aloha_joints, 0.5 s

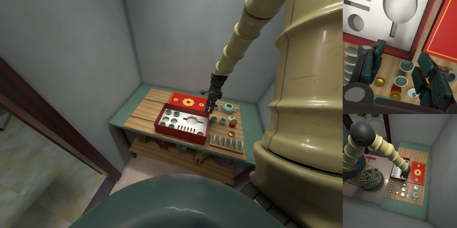R joints 145 12 -16 116 1 -31 -78, 620 -414 187, -5 3 -100, 85 -53 -6, 59. Torso joints 644. Base. Head -14 47. Camera 127 -20 733, 67 -17 -73, -25 -97 0
[2.528, 0.203, -0.276, 2.017, 0.019, -0.538, -1.368, 0.53, 0.644, 0.000, 0.000, 0.000, -0.249, 0.813]

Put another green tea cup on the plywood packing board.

[2.544, 0.071, -0.131, 2.038, 0.112, -0.616, -1.256, 0.53, 0.643, 0.000, 0.000, 0.000, -0.246, 0.813]
